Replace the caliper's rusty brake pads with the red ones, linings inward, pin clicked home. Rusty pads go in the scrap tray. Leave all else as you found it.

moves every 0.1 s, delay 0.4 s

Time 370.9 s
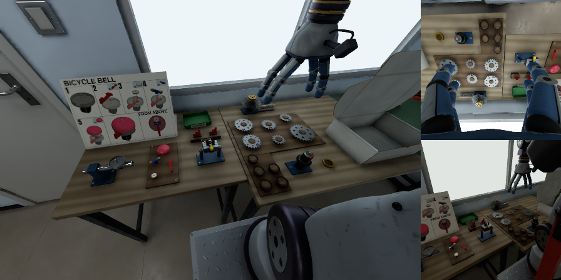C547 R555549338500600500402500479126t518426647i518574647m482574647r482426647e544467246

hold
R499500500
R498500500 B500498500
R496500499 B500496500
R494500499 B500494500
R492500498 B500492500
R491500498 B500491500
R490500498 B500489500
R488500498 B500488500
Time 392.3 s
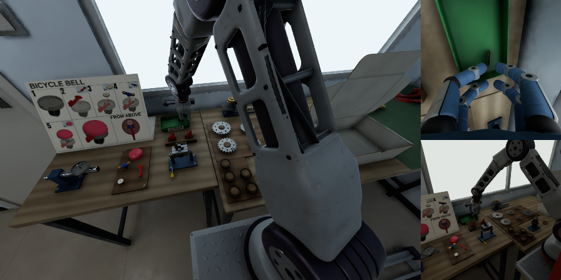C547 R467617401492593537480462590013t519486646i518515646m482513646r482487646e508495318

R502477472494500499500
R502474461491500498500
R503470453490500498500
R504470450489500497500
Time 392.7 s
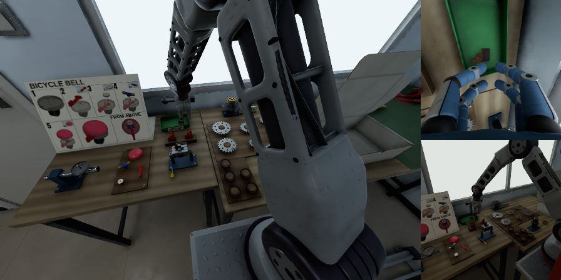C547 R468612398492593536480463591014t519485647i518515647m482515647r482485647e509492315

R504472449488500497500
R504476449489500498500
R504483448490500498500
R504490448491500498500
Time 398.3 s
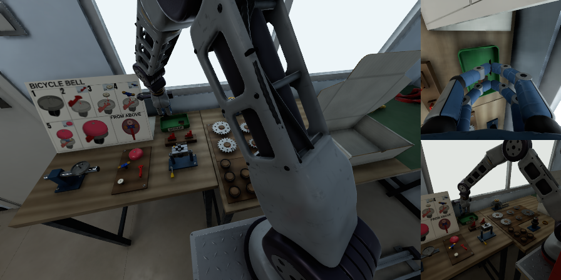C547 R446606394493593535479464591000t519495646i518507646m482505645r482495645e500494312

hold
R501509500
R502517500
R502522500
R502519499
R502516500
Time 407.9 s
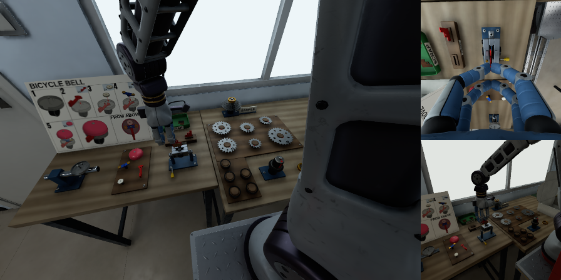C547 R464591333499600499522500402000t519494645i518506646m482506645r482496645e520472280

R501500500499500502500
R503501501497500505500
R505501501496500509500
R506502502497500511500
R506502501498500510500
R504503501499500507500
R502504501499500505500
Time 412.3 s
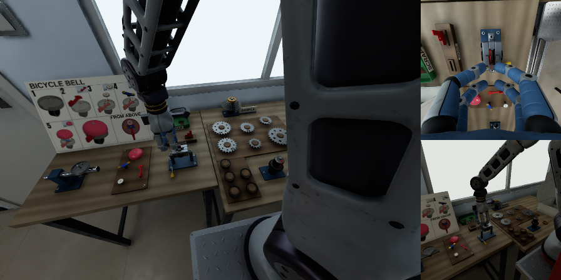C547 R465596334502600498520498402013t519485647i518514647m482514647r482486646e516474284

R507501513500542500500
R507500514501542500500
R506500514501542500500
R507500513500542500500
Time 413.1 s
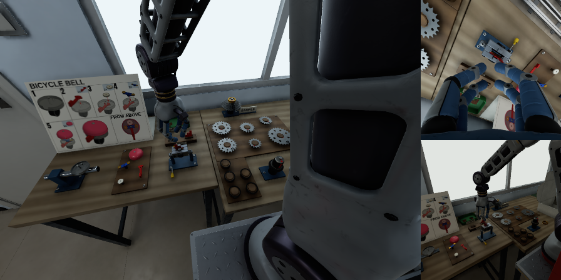C547 R469594343500600498425498433013t519485647i518514647m482514647r482486646e519474287

R507500513501542500500
R507501513501542500500
R507502514500542499500
R509507517500543499500
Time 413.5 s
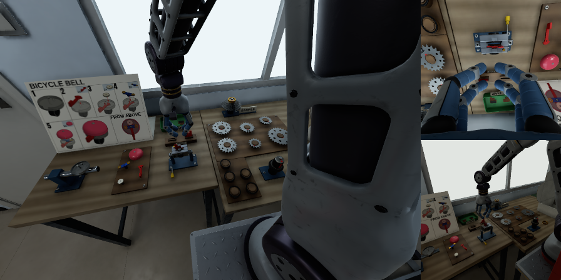C547 R472594349499600498401499489013t519485647i518514647m482514647r482486646e520475289

R510513520500543499500
R512520524500542500500
R513524526500540500500
R512521522501533499500
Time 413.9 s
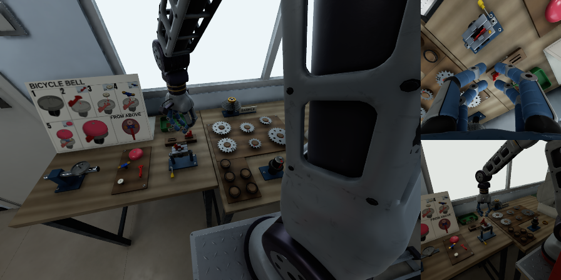C547 R475594353499600500409499541013t519485647i518514647m482514647r482486646e520476292

R508516515500524499500
R504508508500513500500
hold
hold
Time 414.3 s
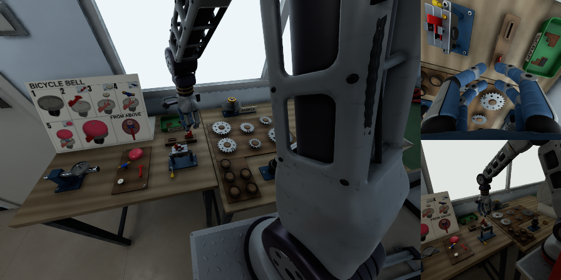C547 R480602364499600499456500590013t519485647i518514647m482514647r482486646e518480300

hold
R500500500
hold
hold
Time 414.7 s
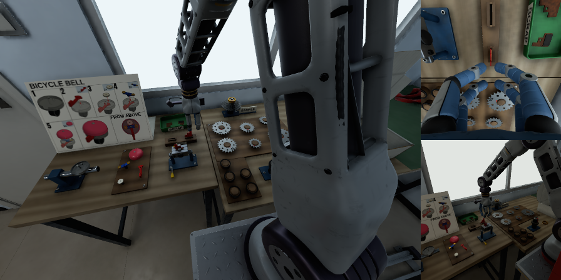C547 R482606368500600499477501597013t519485647i518514647m482514647r482486646e518482305

R500507500
R501514500500501500500
R501517500
R501514499501501500500
R501509499
hold
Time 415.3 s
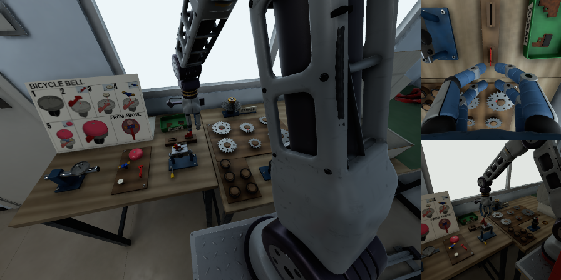C547 R482607368500600500477500597013t519485647i518514647m482514647r482486646e517483305

hold
Rt500503500i500498500m500498500r500501500
Rt500506500i500495500m500495500r500504500
hold
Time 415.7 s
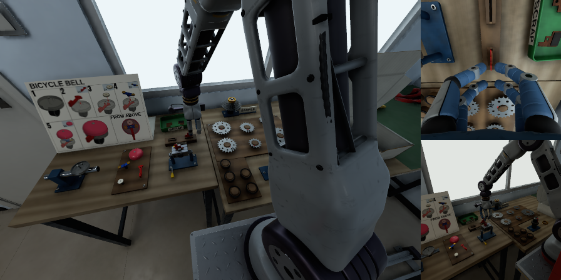C547 R483612368500600500478500598013t519485647i518514647m482514647r482486646e516484308

Rt500506500i500495500m500495500r500505500
Rt500506500i500495500m500495500r500505500
Ri500495500m500495500r500505500
Rt500501499i500499500m500496500r500505500
Rt500505498i500493497m500495498r500504498
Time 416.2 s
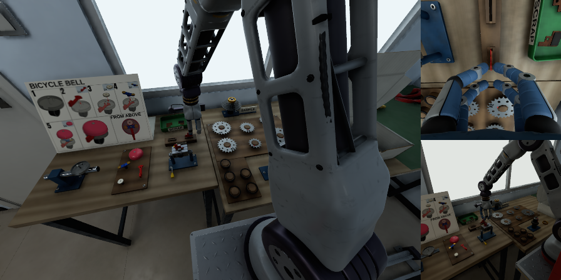C547 R483612368500600500478500598005t519490647i518511647m482511647r482488646e516484308

Rt500511494i500484492m500486492r500513493
Rt500517491i500477487m500478487r500521488
Rt500518490i500475486m500477486r500522487
R500499500t500517491m500478487
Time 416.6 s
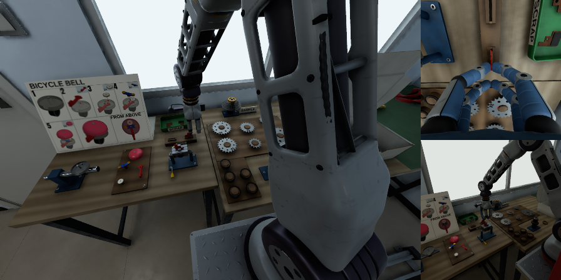C547 R483612368500600500478500598000t519493648i518509648m482507647r482493647e516484308

R500491500
R500481499
R499473497
R499469494
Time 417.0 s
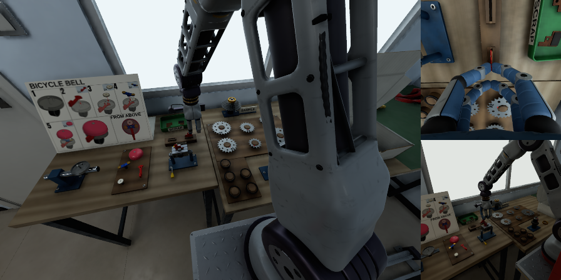C547 R483612368500600500478500598000t519495646i518507646m482505646r482494646e516484308

R499463487
R499459479499500499500
R497465469
R497476461500500499500
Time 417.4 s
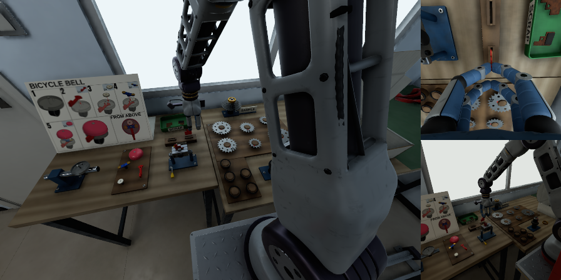C547 R483606367500600500478500598000t519495646i518507646m482505646r482494645e518482304

R496485453
R496492450
R496499458499500499500
R498504469
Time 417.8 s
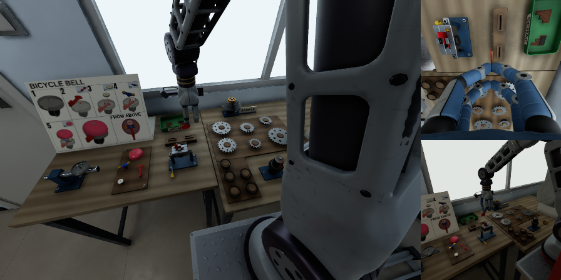C547 R482590359501600500478500598000t519495646i518507646m482505646r482494645e523475292

R499511482
R499513491
R499510498
R500503500
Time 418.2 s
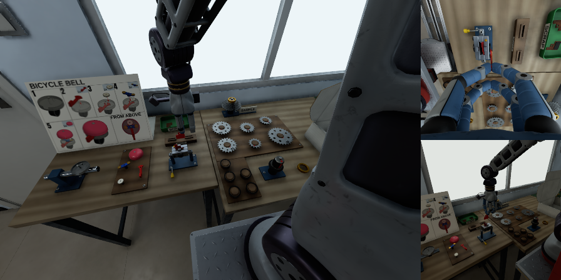C547 R480586340501600501478500598000t519495646i518507646m482505646r482494645e528470278

hold
hold
hold
hold
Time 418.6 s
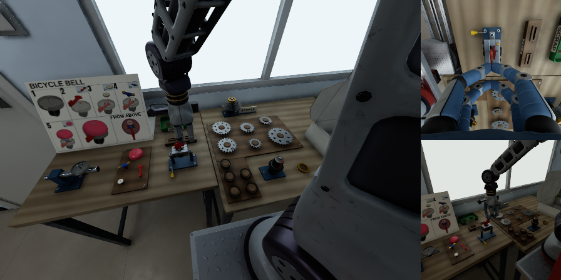C547 R480591335502600500478500598000t519495646i518507646m482505646r482494645e527470277

hold
R499500499501500498500
R497501498503501495500
R495502497503501491500
R494502498503500489500
R495502499502500490500
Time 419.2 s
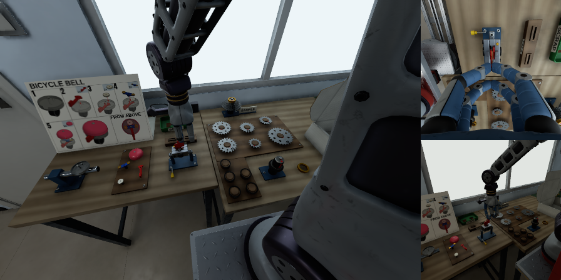C547 R480591335502600500478501598000t519495646i518507646m482505646r482494645e527470277

R496503499502500493500
R498505499501500496500
R499504500
R500504500
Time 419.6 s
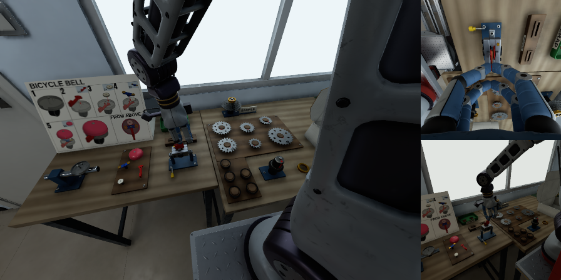C547 R479591334515599504479499598000t519495646i518507646m482505646r482494645e523471278

R500503499500500501500
R500502498499500502500
R499502499499500504500
R500503500499500505500
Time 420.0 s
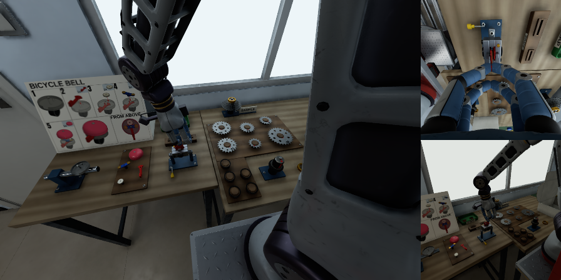C547 R478593334520598505479499598000t519495646i518507646m482505646r482494645e520472280

R501504500499500506500
R503505500498500507500
R503505501498500507500
R504505502499500506500
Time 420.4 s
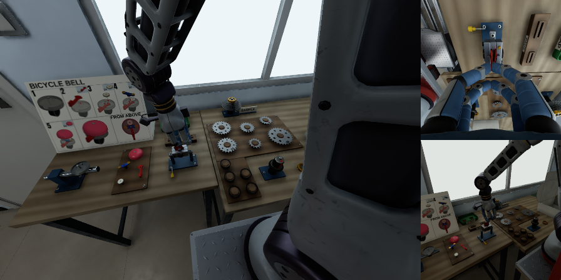C547 R478594334516599505479499598000t519495646i518507646m482505646r482494645e520472280

R503505501499500506500
R503505501499500506500
R502505501499500505500
R502505501499500503500
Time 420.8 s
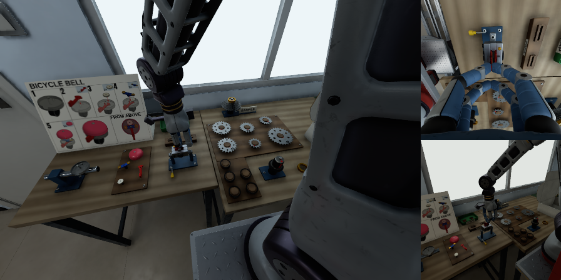C547 R478596334507600502479499598000t519495646i518507646m482505646r482494645e523472280

R501505500499500502500
R501505500
hold
R500501500
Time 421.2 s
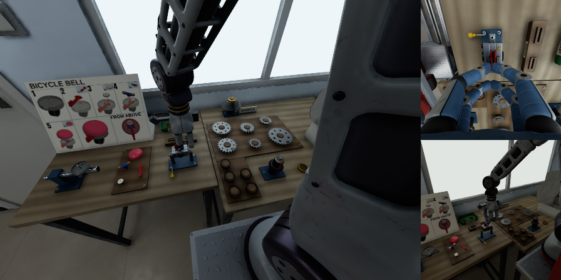C547 R479598334499600501479499598000t519495646i518507646m482505646r482494645e525471280

hold
hold
Rt500509496i500485493m500487494r500512494
Rt500501500i500498500m500499500r500501500
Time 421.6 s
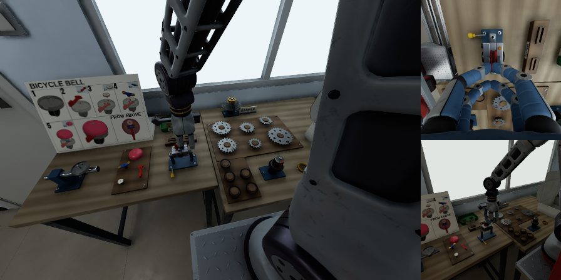C547 R480600334498600500479500598000t519495646i518507646m482505646r482494645e524472281

Rt500499500i500501500m500501500r500499500
hold
Rt500499499i500500499m500500499r500500499
Ri500501499m500501499r500499499
Rt500496500i500504500m500504500r500496500
Rt500491500i500508500m500507501r500494501
Rt500493500i500506500
Rt500496500i500502500
Rm500502500
